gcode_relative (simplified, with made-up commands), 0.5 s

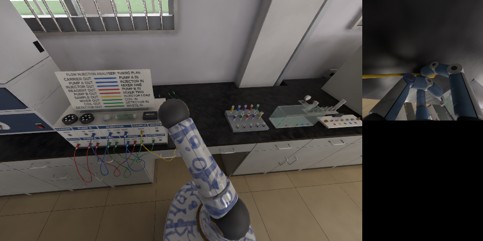R 576 15 0, 30 -42 -86, 51 -69 51, 14, tips 0 28 103, 8 0 128, -8 0 128. Base. Head -5 47. Camera 19 144 747, 68 -6 -73, -9 -100 0

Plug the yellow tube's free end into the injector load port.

G91 G1 X-31.4 Y12.1 Z59.7 A0.6 B0.3 C4.9 S12.4
